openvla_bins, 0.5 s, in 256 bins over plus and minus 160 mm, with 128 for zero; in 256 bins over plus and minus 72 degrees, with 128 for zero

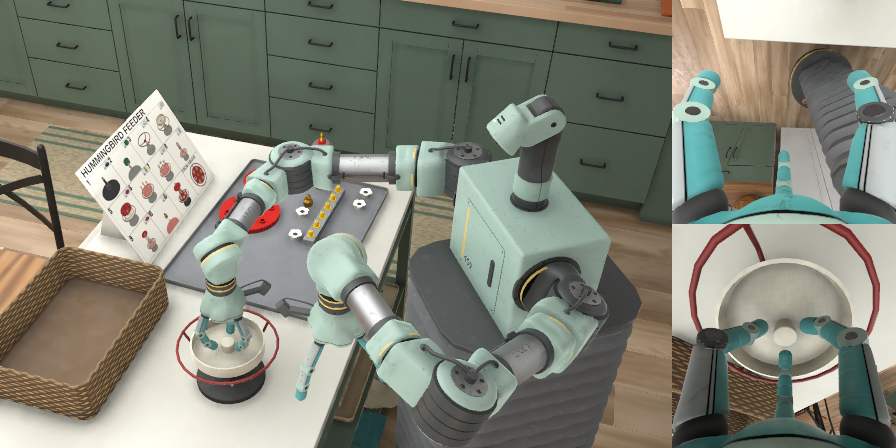R -229 241 1678, -1 78 63, -12 62 -78, 42, tips 0 -29 146, 27 13 146, -24 16 146. L 0 240 1357, -1 78 63, -28 -60 75, 142, tips 0 82 147, 71 -41 147, -71 -41 147. Base. Camera 1362, 1 -78 -63

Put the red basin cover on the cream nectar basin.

128 113 116 128 128 128 80 128 127 128 128 128 128 127 128 128 128 128 128 128 128 128 255 128 128 128 128 128 128 128 128 128 128 128 128
